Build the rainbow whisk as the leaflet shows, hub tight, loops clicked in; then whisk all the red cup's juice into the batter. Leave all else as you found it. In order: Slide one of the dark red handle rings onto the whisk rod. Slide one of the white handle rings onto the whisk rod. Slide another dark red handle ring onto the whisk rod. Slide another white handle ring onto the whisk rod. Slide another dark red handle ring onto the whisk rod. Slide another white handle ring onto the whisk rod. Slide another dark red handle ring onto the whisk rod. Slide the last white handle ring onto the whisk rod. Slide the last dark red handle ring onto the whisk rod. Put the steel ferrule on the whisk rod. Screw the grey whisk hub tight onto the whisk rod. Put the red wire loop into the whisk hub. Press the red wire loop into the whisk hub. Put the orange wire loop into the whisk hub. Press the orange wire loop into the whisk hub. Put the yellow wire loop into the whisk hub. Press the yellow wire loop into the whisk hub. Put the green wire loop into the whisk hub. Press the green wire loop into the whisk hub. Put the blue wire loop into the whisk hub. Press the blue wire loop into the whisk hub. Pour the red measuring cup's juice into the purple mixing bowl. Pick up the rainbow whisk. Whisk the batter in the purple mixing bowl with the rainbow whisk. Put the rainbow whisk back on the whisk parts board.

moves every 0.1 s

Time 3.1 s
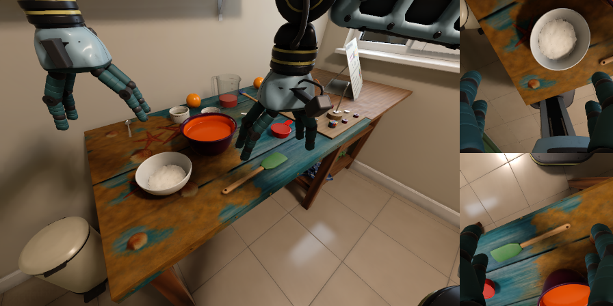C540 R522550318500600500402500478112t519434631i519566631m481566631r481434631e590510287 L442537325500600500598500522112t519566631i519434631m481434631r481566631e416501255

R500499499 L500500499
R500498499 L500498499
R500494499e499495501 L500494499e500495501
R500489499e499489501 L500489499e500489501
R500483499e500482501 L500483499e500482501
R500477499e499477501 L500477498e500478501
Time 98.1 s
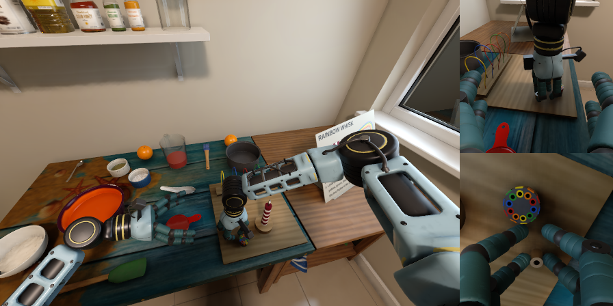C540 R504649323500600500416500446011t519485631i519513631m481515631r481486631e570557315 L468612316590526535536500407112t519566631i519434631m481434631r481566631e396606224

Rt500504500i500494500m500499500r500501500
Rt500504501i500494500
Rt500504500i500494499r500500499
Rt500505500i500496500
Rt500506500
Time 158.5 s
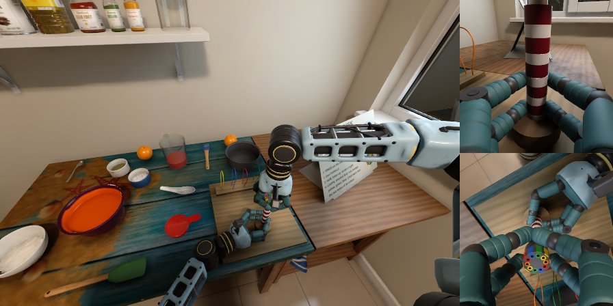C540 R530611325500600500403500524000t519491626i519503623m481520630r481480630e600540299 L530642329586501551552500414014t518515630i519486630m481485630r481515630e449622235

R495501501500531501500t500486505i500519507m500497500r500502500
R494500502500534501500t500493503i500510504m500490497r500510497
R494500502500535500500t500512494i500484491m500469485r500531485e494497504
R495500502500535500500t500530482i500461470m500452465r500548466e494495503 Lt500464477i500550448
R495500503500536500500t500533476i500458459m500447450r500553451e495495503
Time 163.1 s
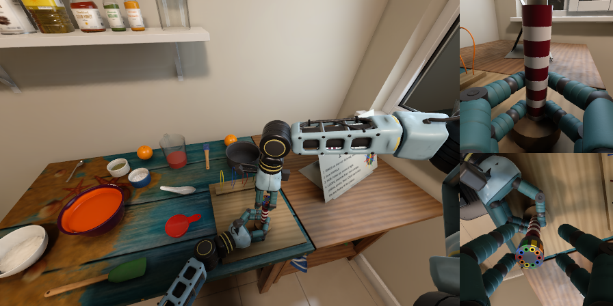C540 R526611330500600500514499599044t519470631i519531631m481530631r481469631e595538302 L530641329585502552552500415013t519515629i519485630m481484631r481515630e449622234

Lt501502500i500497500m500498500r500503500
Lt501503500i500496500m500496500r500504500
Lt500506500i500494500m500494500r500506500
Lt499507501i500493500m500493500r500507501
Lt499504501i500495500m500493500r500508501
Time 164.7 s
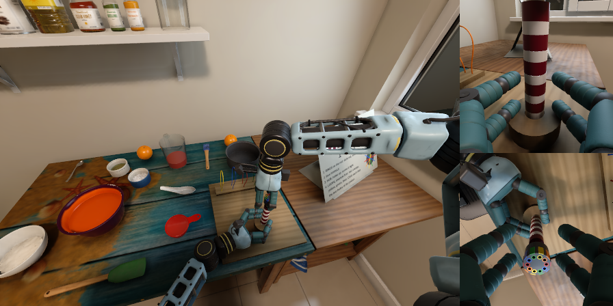C540 R526611330500600500514500599044t519470631i519531631m481530631r481469631e595538302 L530642328586502552552500414031t519524631i519476631m481474632r481526631e449622234

Lm500502500r500498500
Lr500498499
Lr500497499
R500500499500498500500 Lt500496500i500504500m500507499r500493499
R500500496500484500500e499498500 Lr500495500
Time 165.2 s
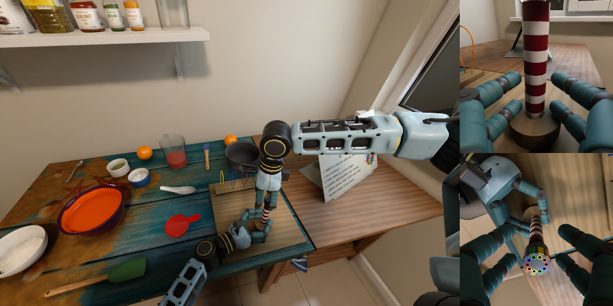C540 R527611330500600500511500599044t519470631i519531631m481530631r481469631e595538301 L530642328586502552552500414028t519522631i519478631m481477632r481522631e449622234

R500499493500466500500e501499499 L498499500t500496500i500504500r500495500
R501499491500449500500e503501498 Lt500496500i500504500m500506499r500495500
R503500490500440500500e505503497 Lt500496500i500504500m500505500r500495500
R504500490500436500500 Lt500496500i500504500m500505500r500495500
R506499491500435500500 Lt500501500i500499500m500499500r500495500
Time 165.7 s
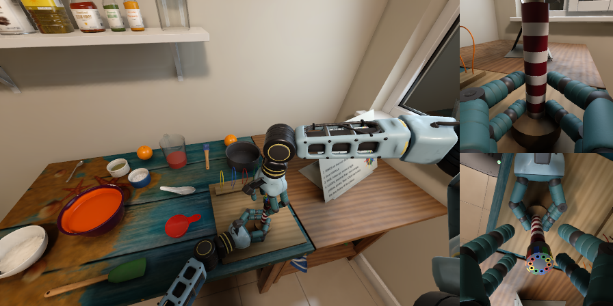C540 R528611326500600500436499576045t519470631i519531631m481530631r481469631e597538300 L530642329586502552552500414019t519517631i519482631m481482632r481518632e449622234

R507499493500434499500 Lt500494498i500510497m500511496r500489496
R509499495500434499500e507504495 Lt500476488i500535480m500536479r500465479
R510500497500434499500e508503494 Lt500464475i500549458m500550456r500451456
R510500498500434500500e509503493 Lt500461470i500551448m500552446r500449446
R510500500500434500500e506505495 Lt500463471m500551447r500450447
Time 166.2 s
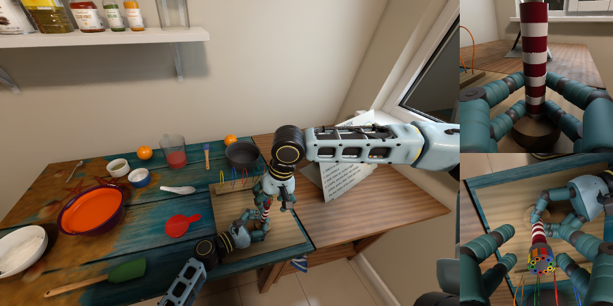C540 R532611325499600500401500485044t519470631i519531631m481530631r481469631e601541297 L530642329586502552552500414014t519514629i519484630m481485630r481514630e449622234

R509499503500435499500e506504496 Lt500464473r500450448
R507499504500439499500e505504497 L499501499m500550448
R506499505500446499500e503502498 L499502499
R504500503500464500500
R501500501500482500500 Li500551447m500549449
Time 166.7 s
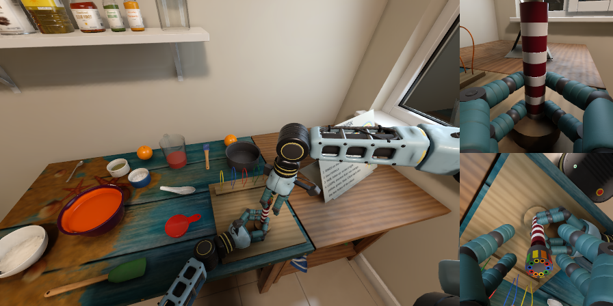C540 R535611327500600500441500419044t519470631i519531631m481530631r481469631e603542296 L530642329586502552552500414014t519514629i519484630m481486630r481514630e449622234

hold
hold
hold
R500499500501500500500
hold
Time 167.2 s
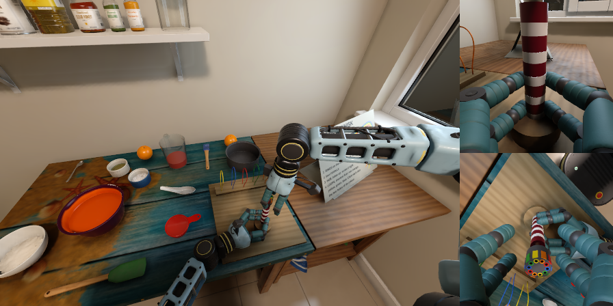C540 R535611327500600500443500418044t519470631i519531631m481530631r481469631e603542296 L530642329586502552552500414014t519514629i519484630m481485630r481514630e449622234

hold
R497499500
R495499501
R495499501
hold
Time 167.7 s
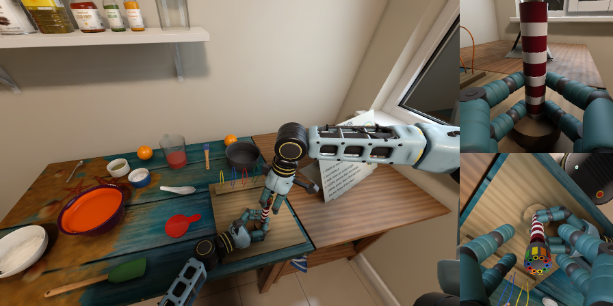C540 R534611328500600500443500418044t519470631i519531631m481530631r481469631e603542297 L530642329586502552552500414014t519514629i519484630m481485630r481514630e449622234

Lt499464475
hold
hold
hold
hold
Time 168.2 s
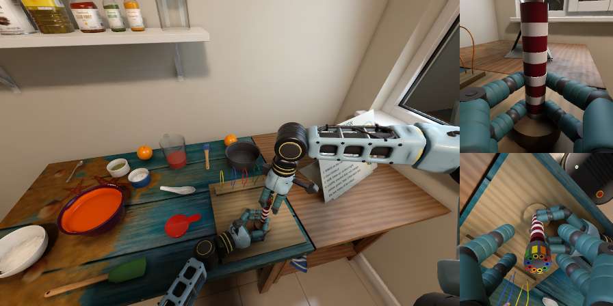C540 R534611328500600500443500418044t519470631i519531631m481530631r481469631e602542297 L530642329586502552552500414014t519514629i519484630m481485630r481514630e449622234

hold
hold
hold
Rt500502500i500499500m500499500r500502500
Rt500512500i500488500m500488500r500512500
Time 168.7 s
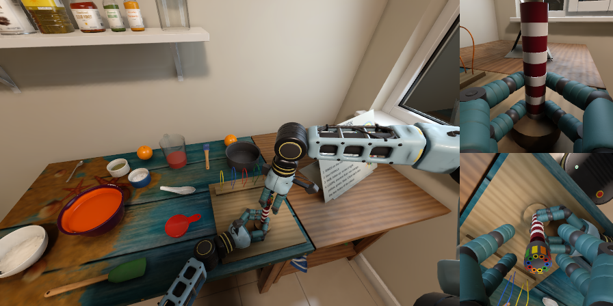C540 R534611328500600500443500418043t519471631i519530631m481530631r481470631e602542297 L530642329586502552552500414014t519514629i519484630m481484630r481514630e449622234

Rr500512500
Rt500502499i500497499m500498499r500503499
Rt500512495i500480493m500480493r500520493
Rt500525487i500463479m500461479r500538478
Rt500536477i500452460m500449459r500550459
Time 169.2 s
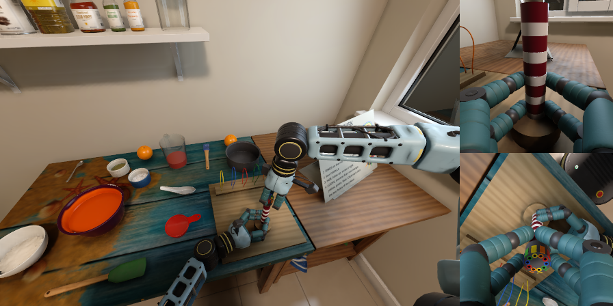C540 R534611328500600500443500418000t519493625i519503624m481520630r481481630e602542297 L530642329586502552552500414014t519514629i519484630m481484630r481514630e449622235

Rt500526481i500464466m500449455r500551455
Rt500518488i500474478m500453464r500546464
Rt500512493i500481486m500459473r500541473
R500500499499500499500t500507496i500488492m500465480r500534480
R499500498499506499500t500501499i500496497m500473487r500527487
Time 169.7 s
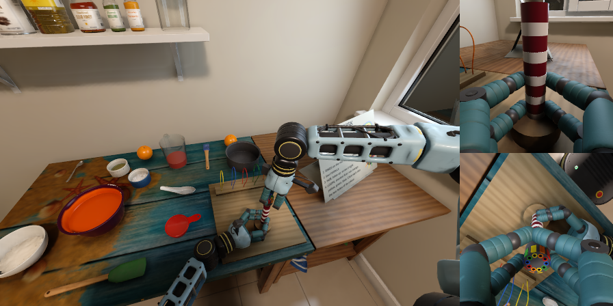C540 R534611328500600500442500418000t519492625i519502623m481520630r481481630e602542297 L530642329586502552552500414014t518514629i519484630m481484630r481514630e449622235

R498500497499515500500t500496502i500505502m500482493r500518493
R497500496500523500500t500490504i500514505m500491497r500509497
R496500496500527500500t500486505i500519507m500498500r500501500
R495500496500529500500t500496502i500506503m500488497r500511497
R495500497500529500500t500516492i500479488m500467483r500532483e497496502 Li500551446m500551448
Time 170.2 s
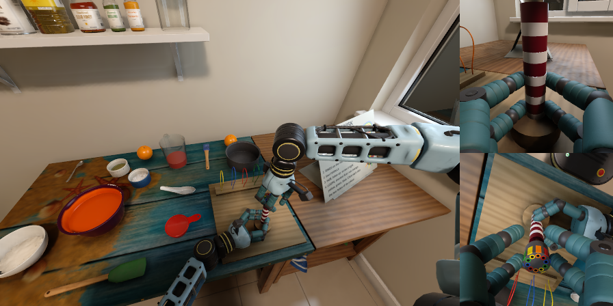C540 R533611326500600500417500444017t519482629i519515628m481521631r481479630e602542297 L530642329586502551551500414014t518514629i519484630m481484630r481514630e449622235

R495500497500529500500t500533480i500458466m500451462r500549462e496495502
R496500497500528500500t500532477i500459460m500447451r500552451 L500502499500499500500
R497500497500522500500t500520486i500473475m500451458r500549458
Rt499515491i500480484m500456468r500544467 L499502500
Rt499509495i500487491m500462476r500538476
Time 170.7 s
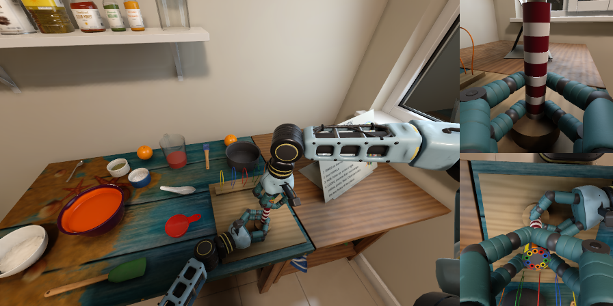C540 R532611326500600500404500473000t519492624i519501621m481518630r481482630e601541298 L530642329586501552552501414014t518514629i519484630m481484630r481514630e449622234

Rt500504498i500494496m500469483r500532483
Rt500498501i500502500m500476489r500524489
Rt500492503i500510504m500485494r500515494
Rt500487505i500518507m500495499r500505498
Ri500517507m500497499r500503499
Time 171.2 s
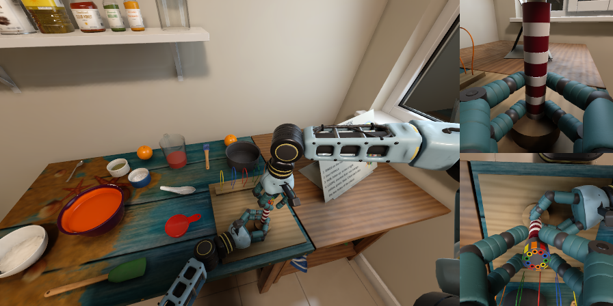C540 R531611326500600500404500474015t519482628i519513626m481520630r481480630e601541298 L530642329586501552552501414014t518514629i519484630m481484630r481514630e449622234

Rt500509496i500488495m500473488r500527487
Rt500529483i500462472m500455467r500546467
Rt500535475i500455458m500449452r500552452 Lt500464476i500550446m500551447
Rt500522484i500470471m500450453r500550453
Rt500517489i500477481m500453462r500547462
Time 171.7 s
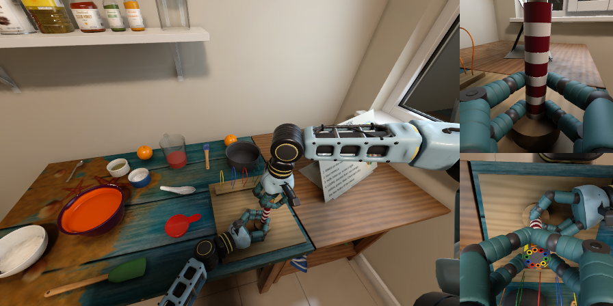C540 R531611326500600500404500474000t519493623i519501620m481518630r481483629e601541298 L530642329586501552552501414014t518515629i519485630m481484630r481514630e449622234

Rt500512493i500484488m500458470r500541470
Rt500508496i500490494m500474483r500527483 Lt501460470i500548451m500551448
Rt500506498i500493497m500478487r500522487
Rt500509497i500490496m500476485r500525485
Rm500475484
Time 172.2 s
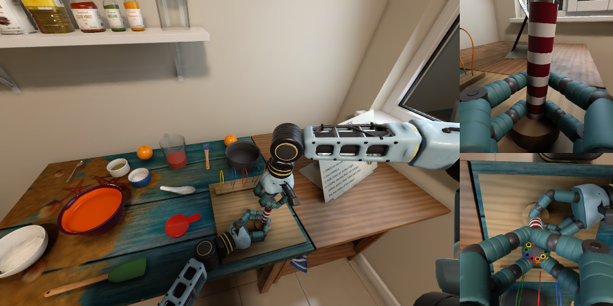C540 R531610326500600500403500474000t519491625i519501620m481511627r481490627e601541298 L530642329586501552552502414014t519516629i519486629m481484630r481514630e449622234

Ri500490496m500476485r500524486
Rt500508497i500493498m500479488r500521488
Rt500506498i500496499m500482490r500518490 Lt499461472
Rt500504499i500498501m500484492r500516492
Ri500499502m500486493r500514493
Rt500503499i500500502m500487493r500513494
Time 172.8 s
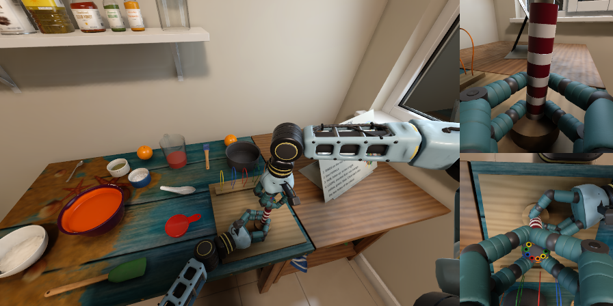C540 R531610326500600500403500474000t519490626i519501621m481511628r481489627e601541298 L530642329586501552552501414014t517516629i519486629m481484630r481514630e449622234

Rt500503500i500501503m500489495r500511495
Rt500502500i500503504m500490496r500510496
Rt499501500i500505504m500492496r500508496
Rt499499501i500508505m500495498r500505498
Rt500496501i500511506m500499499r500501499
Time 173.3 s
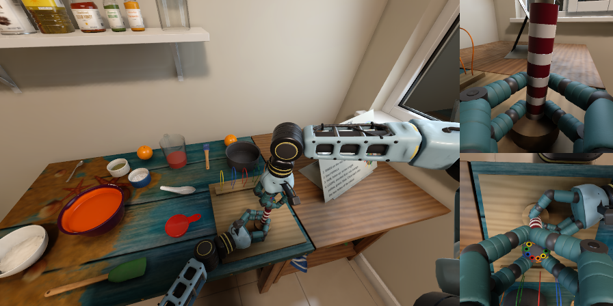C540 R531610326500600500403500474000t518489627i519501622m481512628r481488628e601541298 L530641329586501552552501414014t517516629i519486629m481484630r481514630e449622234

Rt500495502i500514507m500501500r500498501
Rt500495502i500515508m500503501r500497501
Rt500496503i500519510m500505503r500494504
Ri500521511m500505503r500493504
Rt500499501i500518507r500494503
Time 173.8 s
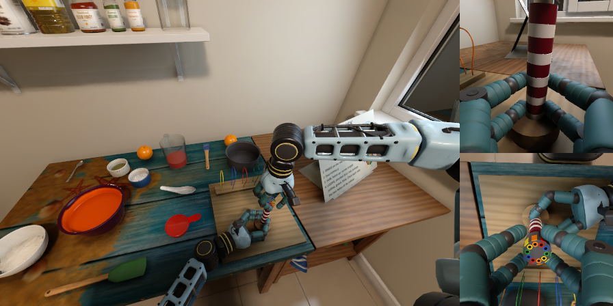C540 R531611326500600500403500474017t519482631i519516630m481518631r481482631e601541298 L530641329586501552552501414014t517516629i519486629m481484630r481514630e449622235

Ri500504501m500502501
Ri500498499
Rr500501499
Ri500497499m500499500r500502499
Rm500498499r500503499
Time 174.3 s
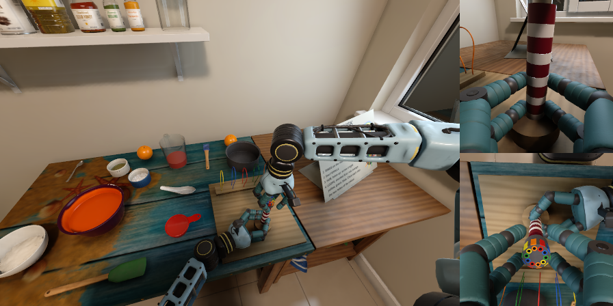C540 R532611326500600500404500474021t519482631i519519632m481520632r481480632e601541298 L530642329585501552552500415014t517516629i519486630m481484630r481514630e449622235

Rr500503499
hold
Rm500497499r500503499
Rt500496500i500503500m500501499r500500499 Lt501466478i500545459m500548457r500453457
R499499499t500489500i500511500m500509499r500491499 Lt501484493i500524487m500525487r500475487
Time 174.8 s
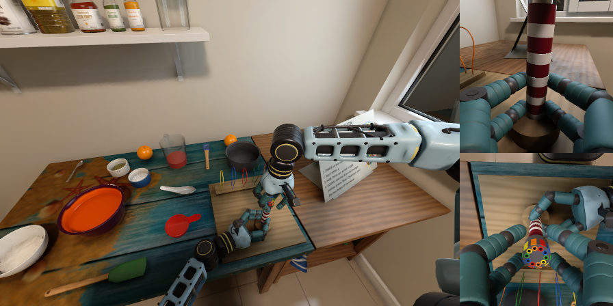C540 R532611326500600500404500474021t519481631i519519631m481520632r481480632e601541298 L530642329585501552552500415014t518516629i519486630m481484630r481514630e449622234

R499498499m500511499r500489499 L499502500t500501500i500499500m500499500r500501500
R499490499 Lt499503500i500498500m500497500r500502500
R499482500m500503500r500496500 Lt499505500i500496500m500495500r500505500
R497481509i500501500 L494498495t500510501i500490500m500489500r500512500
R493487522500501500500r500501500 L488495491t501509501i500488500m500488500r500514500
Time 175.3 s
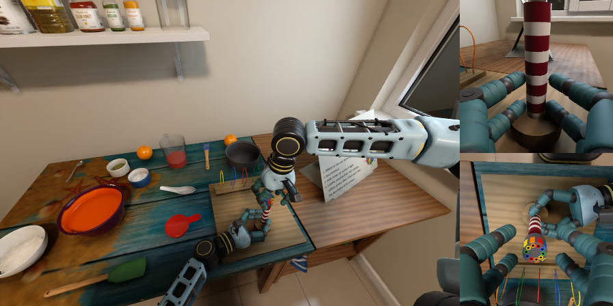C540 R531606326500600500404500474042t519471631i519529631m481530631r481470631e601539297 L529642329585502552552500415026t517522630i519480630m481479631r481520631e448622234

R488497538 L480490487t501506501i500492501m500490500r500513500
R483505551500502500500e467497523 L474485484500500500500m500497500r500505500
R481511559 L467477480499500501500r500499500
R480513563501502500500 L462469476498501502500m500502500
R480513563 L457463475498501503500
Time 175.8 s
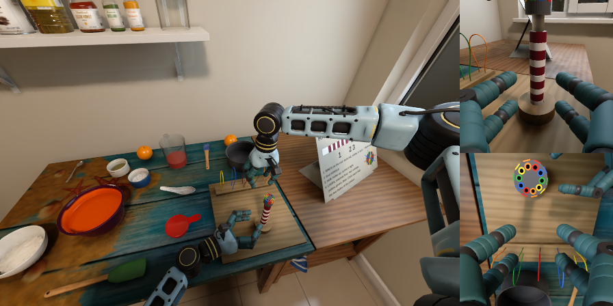C540 R525608349500600498403499476042t519471631i519529631m481529631r481471631e587540307 L517635321585504552552500415040t518528631i519472631m481471631r481529631e434623225

R480514563502502500500 L453462476498502504500
R482517558e447516519 L449464481498503505500
R484521551502502500500 L445468487497505505500
R489524535 L441473494497507506500
R495525517 L439476499497508507500
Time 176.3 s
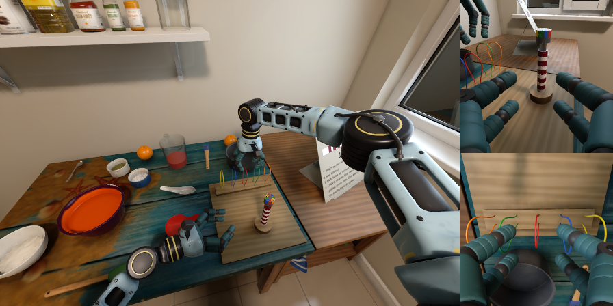C540 R518615371500600498402500478042t519471631i519529631m481529631r481471631e565547315 L497621314586513549549500413040t518528631i519472631m481472631r481528631e411616220

R499519505 L440479502497508507500
R501510500 L443480503497508507500
L451483503498507506500
L462487503498506504500
L476492502
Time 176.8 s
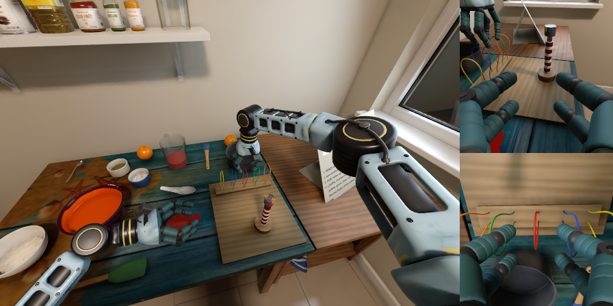C540 R517621374500600499402500478042t519471631i519529631m481529631r481471631e564550315 L471613315590525537538500408040t518528631i519472631m481472631r481528631e397607222

L489496501500502501500
hold
hold
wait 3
R502499499 L501500499
L502500499
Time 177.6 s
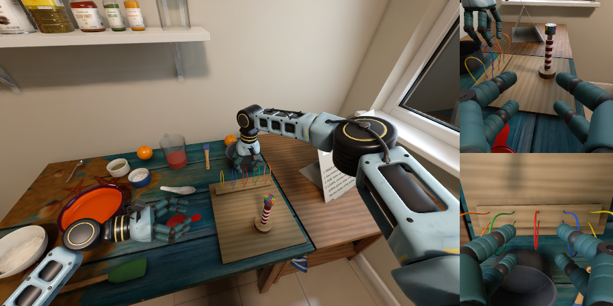C540 R517621374500600500402500478042t519471631i519529631m481529631r481471631e564550315 L468612315590525535536500407040t518528631i519472631m481472631r481528631e396606223

hold
hold
hold
R499507498t500504500i500496500m500497500r500503500
R497514498t500505500i500495500m500495500r500504500
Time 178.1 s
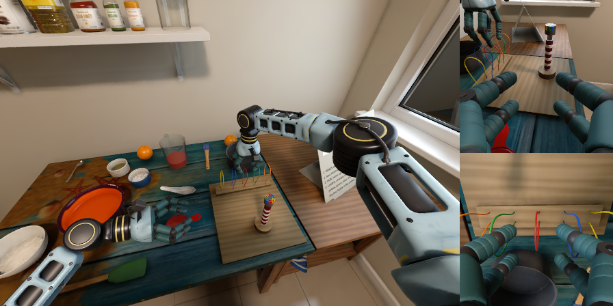C540 R517622374500600500402500478038t519473631i519527631m481528631r481472631e564550315 L469612315590525535536500407040t518528631i519472631m481472631r481528631e396606223

R496517498t500505500i500495500r500504500
R495516498t500505500i500495500m500495500r500504500
R497510499501500500500t500505500i500495500m500495500r500504500
Rt500505500i500495500m500495500r500504500
Rt500505500i500495500m500495500r500504500
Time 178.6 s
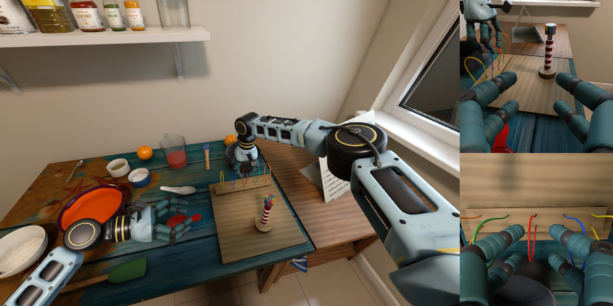C540 R516628374500600500402500478023t519481631i519520631m481521631r481478631e562554315 L469612315590525535536500407040t518528631i519472631m481472631r481528631e396606223

Rt500505500i500495500m500495500r500504500
Rt500505500i500495500m500495500r500504500
Rt500505500i500495500m500495500r500504500
Rt500505500i500495500m500495500r500504500
R500499498t500505500i500495500m500495500r500504500
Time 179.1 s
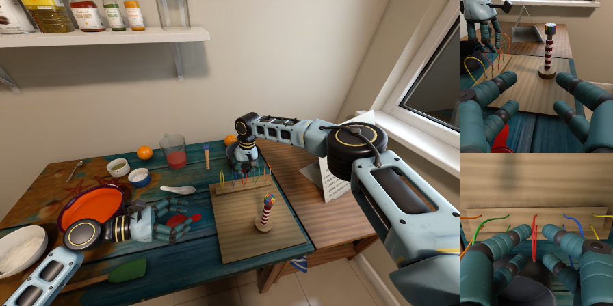C540 R516628374500600500402500478008t519488631i519513631m481514631r481483631e562554315 L469612315590525535536500407040t518528631i519472631m481472631r481528631e396606223

Rt500505500i500495500m500495500r500499500
Rt500505500i500495500m500495500
Rt500505500i500495500m500495500
Ri500495500m500495500
Rt500500499i500499499m500495500
